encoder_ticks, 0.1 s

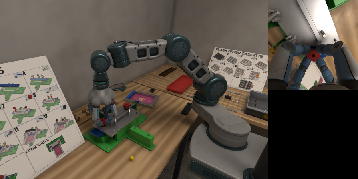R joints 38 -86 42 65 -1 73 -59, 517 260 103, 0 0 -100, -29 96 0, 24, tips 0 -21 157, 22 0 157, 0 21 158, -21 0 157. Torso joints 583. Base. Camera 78 683 551, 50 -75 -44, -82 -57 5
2479,1073,2526,2790,2042,2876,1381,24,0,-21,157,22,0,157,0,21,158,-21,0,157,583,0,0,2048

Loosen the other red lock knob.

2477,1074,2526,2788,2044,2879,1119,9,0,4,142,-15,0,133,0,-16,132,13,0,134,583,0,0,2048
